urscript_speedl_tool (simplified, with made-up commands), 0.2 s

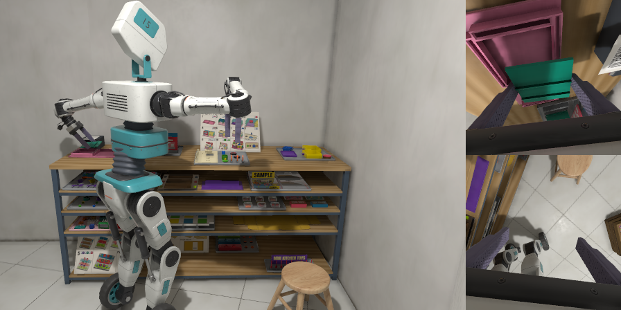R 6 325 1568, 0 100 0, 35 0 -94, 128. L -915 499 2075, 59 80 14, -8 -11 99, 99. Base. Camera 565, 1 26 97, 100 -2 0

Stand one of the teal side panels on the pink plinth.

right: speedl(in_tool([0.000, 0.000, 0.000, 0.00, 0.00, 0.00]), a=5)
right: rq_move(0)
left: speedl(in_tool([0.020, -0.007, -0.036, 0.03, 0.65, 0.01]), a=5)
left: rq_move(78)
set_base([0.000, 0.000, 0.00])
